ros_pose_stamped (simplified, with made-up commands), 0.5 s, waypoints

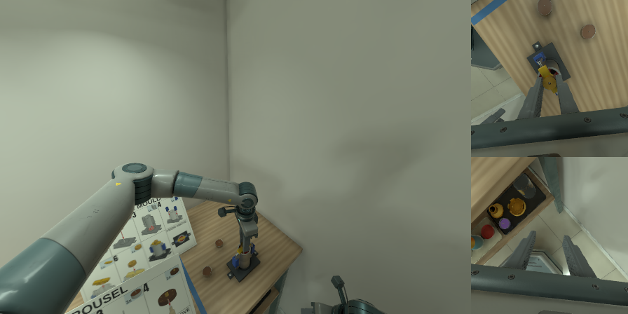R 407 -259 782, 33 16 -93, -11 -97 -21, 56. L 560 -7 937, 0 0 -100, 94 35 0, 26. Base. Camera 146 4 1549, 89 5 -45, 6 -100 0
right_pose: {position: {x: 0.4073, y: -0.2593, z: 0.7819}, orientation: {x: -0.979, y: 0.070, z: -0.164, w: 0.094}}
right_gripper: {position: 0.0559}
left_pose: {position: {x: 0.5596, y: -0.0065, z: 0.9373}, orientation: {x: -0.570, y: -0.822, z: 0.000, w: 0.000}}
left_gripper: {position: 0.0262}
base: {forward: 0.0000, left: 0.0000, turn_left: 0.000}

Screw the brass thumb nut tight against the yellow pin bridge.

right_pose: {position: {x: 0.4072, y: -0.2594, z: 0.7821}, orientation: {x: -0.979, y: 0.070, z: -0.165, w: 0.093}}
left_pose: {position: {x: 0.5597, y: -0.0067, z: 0.9373}, orientation: {x: -0.570, y: -0.822, z: 0.000, w: 0.001}}
left_gripper: {position: 0.0412}
base: {forward: 0.0000, left: -0.0001, turn_left: 0.000}
